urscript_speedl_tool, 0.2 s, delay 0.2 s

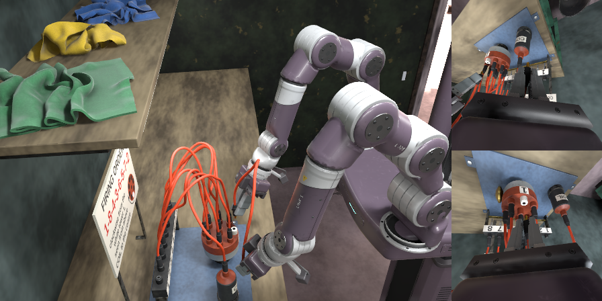R -12 805 824, -47 85 -23, 44 0 -90, 13. L 0 777 600, -44 83 35, -63 0 -78, 14. Base. Camera 1831, -3 58 81, 100 6 0

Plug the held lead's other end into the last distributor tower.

speedl(in_tool([-0.003, -0.004, 0.008, 0.00, 0.00, 0.00]), a=5) # right
rq_move(254) # right
speedl(in_tool([0.001, 0.002, -0.001, 0.00, -0.01, -0.01]), a=5) # left
rq_move(254) # left
set_base([0.000, 0.000, 0.00])
